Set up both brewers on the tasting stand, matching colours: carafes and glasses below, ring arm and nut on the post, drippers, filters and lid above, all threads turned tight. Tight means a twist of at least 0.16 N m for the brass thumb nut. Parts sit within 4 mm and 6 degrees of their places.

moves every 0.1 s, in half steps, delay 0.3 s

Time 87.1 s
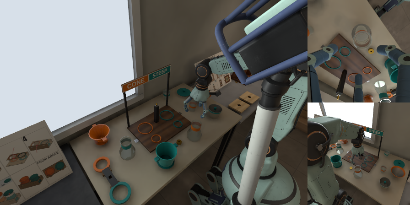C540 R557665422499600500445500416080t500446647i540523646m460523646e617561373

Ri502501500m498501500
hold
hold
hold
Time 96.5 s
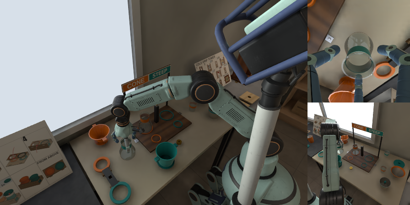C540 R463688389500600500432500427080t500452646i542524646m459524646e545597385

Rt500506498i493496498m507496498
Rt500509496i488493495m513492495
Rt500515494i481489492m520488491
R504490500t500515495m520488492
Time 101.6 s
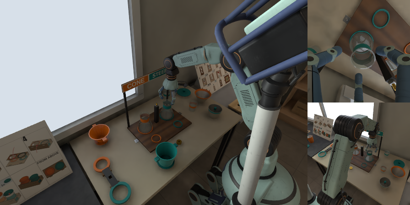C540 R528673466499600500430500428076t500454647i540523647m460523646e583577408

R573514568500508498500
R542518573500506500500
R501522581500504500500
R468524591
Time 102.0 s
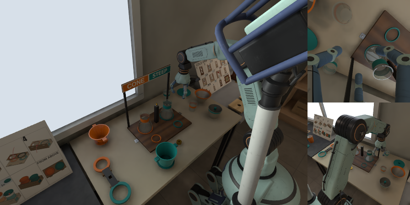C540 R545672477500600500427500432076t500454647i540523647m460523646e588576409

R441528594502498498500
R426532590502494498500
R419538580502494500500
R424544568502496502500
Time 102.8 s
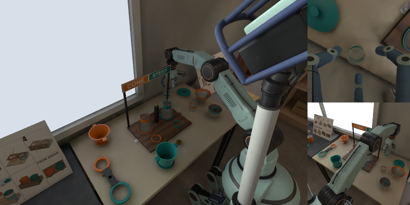C540 R527685512500600499427500431076t500454647i540523647m460523646e574609438

hold
R500500500
R500504500
R498520500
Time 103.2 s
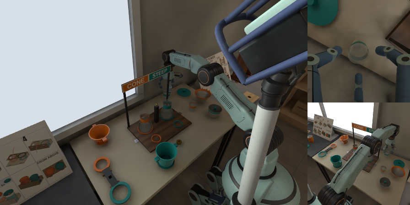C540 R524689514500600500428500431076t500454647i540523647m460523646e571617442

R496536502
R496538502
R498530500
R500520498
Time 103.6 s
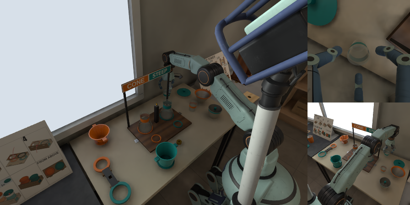C540 R524692514500600500428500431076t500454647i540523647m460523646e571618442

R500512500
R500506500
R500502500
hold
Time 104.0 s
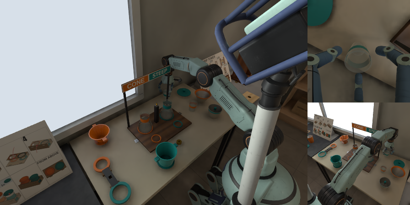C540 R524698514500600500428500431076t500454647i540523647m460523646e570620442

hold
Rt500506500i495497500m505497501
Rt500512500i490494500m510494501
Rt500512500i490494500m510494501
Rt500512500i489493500m511494500
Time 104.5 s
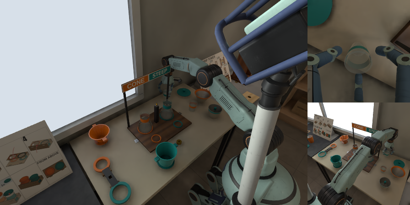C540 R524698514500600500428500431076t500454647i539523647m460523646e570620442

Rt500504499i496497499m504498499
Rt500507498i492495497m508496497
Rt500510496i488493495m513492495
Rt500511496i487493495m514492495
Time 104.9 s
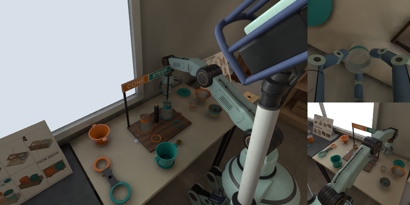C540 R524698514500600500428500431050t500468647i529517647m471517647e570620442

R500496500
R506480497
R515464492500504500500m513492495
R537452474500514500500
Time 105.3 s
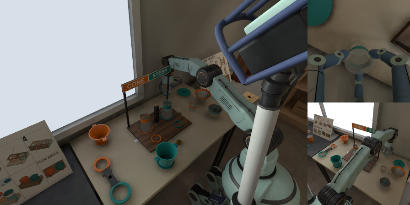C540 R524698514500600500428500431048t500469646i527516646m472517646e570620442

R559452454500524500500
R570458433500532500500
R569468419498538500500
R554476409498542498500
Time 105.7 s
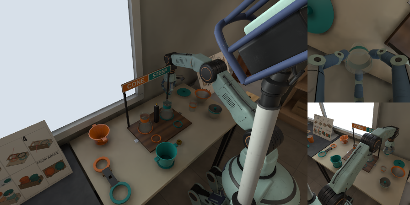C540 R529691510500600500423500436048t500469646i527516646m472517646e573612439

R537482401498542498500
R519486397498542500500
R507486396498544500500
R497488397498544498500
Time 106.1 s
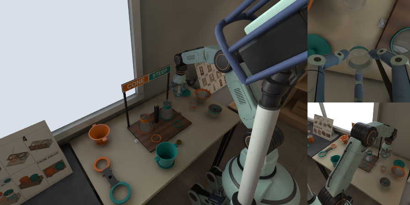C540 R543684492500600501408500461048t500469646i527516646m472517646e582589426

R491490396498544498500
R485494398498546500500
R481500401498546502500
R478510407498544500500
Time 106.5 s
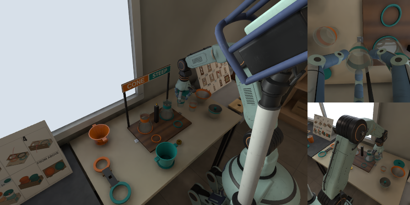C540 R544682470500600501400500493048t500469646i527516646m472517646e587576410

R477520417498540500500
R480528442498528500500
R488530464498518500500
R494520485
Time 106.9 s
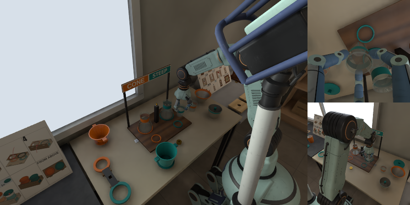C540 R540683449500600501404500527048t500469646i527516646m472517646e591570399

hold
hold
R500498500
R500502500m512491495
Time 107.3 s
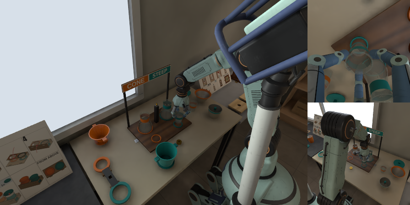C540 R538688442500600500407500538048t500469646i527516646m472517646e589570398

R500516500
R500532500
R500532500
R500522500
R500512500
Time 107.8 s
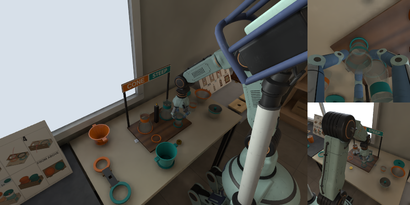C540 R538690442500600500407500538048t500469646i527516646m471516646e588571399

R500508500
hold
hold
hold
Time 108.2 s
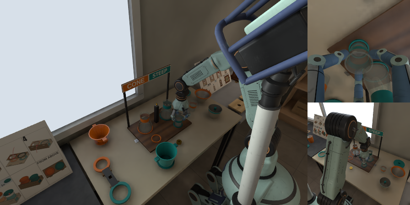C540 R538695442500600500407500538048t500469646i527516646m471516646e586573401

Rt500505498i494496498m506496498
Rt500499500i499500500m501500500
Rt500498500i502501500m498501500
Rt500496500i504502500m497502500
Rt500490500i509505500m491505500
R500498500t500487500i511506500m490506500
R502482500t500491500m493505500
R504462504
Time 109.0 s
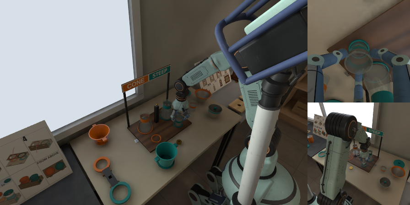C540 R538695442500600500407500538054t500465646i530518646m469517646e586573401

R516446522
R530442541
R551454566
R567472584
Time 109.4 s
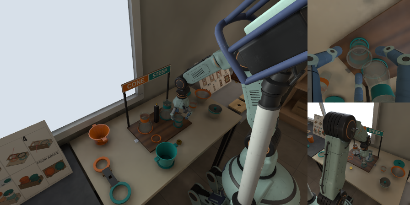C540 R539689443500600500407500538075t500455646i539523646m461523646e588571399

R576488595
R578502597
R576520593
R569532584
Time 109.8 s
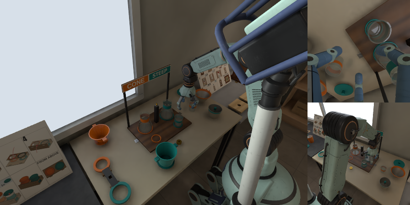C540 R551681458500600499407500538075t500454646i540523646m461523646e593570399

R548536560
R526534535
R511520513
hold
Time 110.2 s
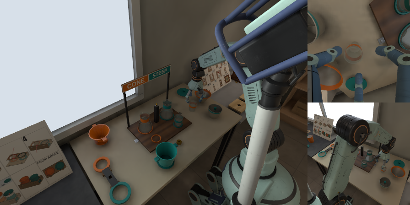C540 R566685477500600499407500538075t500454646i540523646m461523646e594574410

R500500500502500500500
hold
hold
R498520500
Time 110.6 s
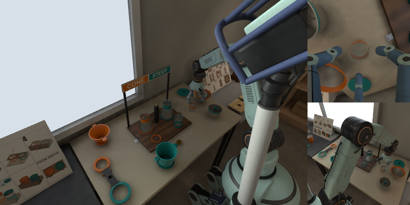C540 R568689480500600499407500538075t500454646i540523646m461523646e594576414

R496540498
R496540498
R498530500
R500520500
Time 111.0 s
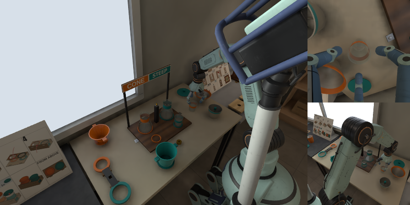C540 R568692480500600500407500538075t500454646i540523646m461523646e593577415

R500512500
R500506500
hold
hold
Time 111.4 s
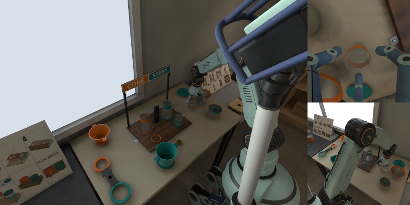C540 R568698480500600500407500538075t500454646i540523646m461523646e592579418

hold
Rt500511500i490494500m510494500
hold
Rt500512500i490494500m510494500
Rt500503500i497498500m503498500
Rt500504499i495497499m505497499
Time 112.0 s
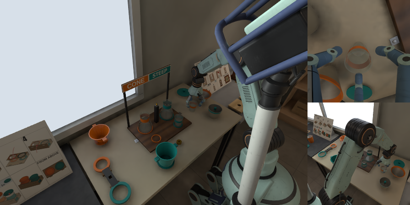C540 R568698480500600500407500538072t500456646i538522646m462522646e592579418

Rt500507498i491495497m510494497
Rt500511497i487492496m514492495
Ri489493496
R498490500500502500500m512493496
R494472495
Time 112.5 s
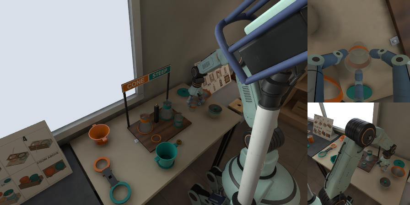C540 R568698480500600500407500538050t500467646i528516646m471517646e592579418

R482452484500508500500
R463434466500516500500
R447428452500522500500
R436432441500528500500
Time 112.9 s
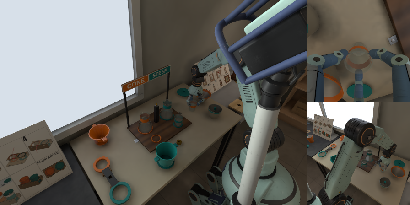C540 R567695480500600500408500539048t500468646i528516645m472516646e592578417

R429442434500530500500
R425452429498530500500
R422460425498532502500
R420470421498532502500
